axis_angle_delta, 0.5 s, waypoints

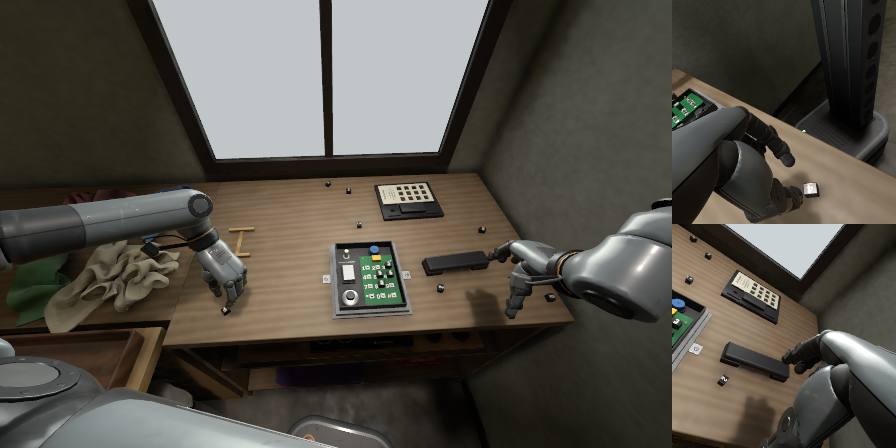R 437 -249 194, 0 0 -100, 100 0 0, 96, tips 17 -13 122, 29 106 123, 6 107 125, -18 107 121. L 356 330 65, -21 15 -97, 25 96 9, 11, tips 17 -27 124, 25 -66 125, 6 -43 74, -13 -40 67. Base. Head 11 48. Camera 127 16 643, 65 13 -75, 20 -98 0

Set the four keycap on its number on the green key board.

right position: 0.0 0.0 0.0
left position: -1.0 0.7 -4.5; rotation: 0.90 0.44 -0.04 0.3; gripper: 1.1; thumb: 0.0 0.0 0.0; index: 0.0 0.0 0.0; middle: 0.0 0.0 0.0; ring: 0.0 0.0 0.0
